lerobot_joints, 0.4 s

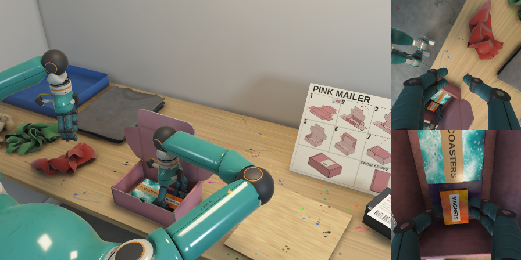R joints 123 59 -76 112 100 -89 84, 465 -86 35, 0 -1 -100, 100 -6 0, 52, tips 0 -36 146, 12 34 146, -12 34 147. L joints 133 83 -61 110 119 -111 -88, 430 236 217, 0 0 -100, 88 47 0, 29, tips 0 23 145, 12 -23 147, -12 -23 147. Torso joints 313. Base. Camera -320 -630 954, 71 41 -57, 47 -88 -4
{"right_j1.pos": 123.2, "right_j2.pos": 58.7, "right_j3.pos": -76.4, "right_j4.pos": 112.1, "right_j5.pos": 99.6, "right_j6.pos": -89.2, "right_j7.pos": 84.3, "right_grip.pos": 42, "right_thumb_x.pos": 0.0, "right_thumb_y.pos": -35.8, "right_thumb_z.pos": 145.6, "right_index_x.pos": 11.5, "right_index_y.pos": 33.6, "right_index_z.pos": 146.4, "right_middle_x.pos": -11.5, "right_middle_y.pos": 33.7, "right_middle_z.pos": 146.6, "left_j1.pos": 133.0, "left_j2.pos": 83.5, "left_j3.pos": -61.4, "left_j4.pos": 110.3, "left_j5.pos": 119.1, "left_j6.pos": -111.3, "left_j7.pos": -87.6, "left_grip.pos": 23, "left_thumb_x.pos": 0.0, "left_thumb_y.pos": 22.9, "left_thumb_z.pos": 145.1, "left_index_x.pos": 11.5, "left_index_y.pos": -22.5, "left_index_z.pos": 146.9, "left_middle_x.pos": -11.5, "left_middle_y.pos": -22.8, "left_middle_z.pos": 146.7, "t1.pos": 313.1, "forward.pos": 0.0, "left.pos": 0.0, "turn_left.pos": 0.0}

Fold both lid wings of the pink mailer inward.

{"right_j1.pos": 125.3, "right_j2.pos": 59.1, "right_j3.pos": -74.7, "right_j4.pos": 111.1, "right_j5.pos": 102.3, "right_j6.pos": -91.6, "right_j7.pos": 83.9, "right_grip.pos": 42, "right_thumb_x.pos": 0.0, "right_thumb_y.pos": -35.6, "right_thumb_z.pos": 145.7, "right_index_x.pos": 11.5, "right_index_y.pos": 35.7, "right_index_z.pos": 146.5, "right_middle_x.pos": -11.5, "right_middle_y.pos": 34.9, "right_middle_z.pos": 146.6, "left_j1.pos": 133.0, "left_j2.pos": 83.5, "left_j3.pos": -61.4, "left_j4.pos": 110.3, "left_j5.pos": 119.1, "left_j6.pos": -111.3, "left_j7.pos": -87.6, "left_grip.pos": 23, "left_thumb_x.pos": 0.0, "left_thumb_y.pos": 23.6, "left_thumb_z.pos": 144.7, "left_index_x.pos": 11.5, "left_index_y.pos": -22.4, "left_index_z.pos": 147.0, "left_middle_x.pos": -11.5, "left_middle_y.pos": -22.7, "left_middle_z.pos": 146.8, "t1.pos": 313.1, "forward.pos": 0.0, "left.pos": 0.0, "turn_left.pos": 0.0}
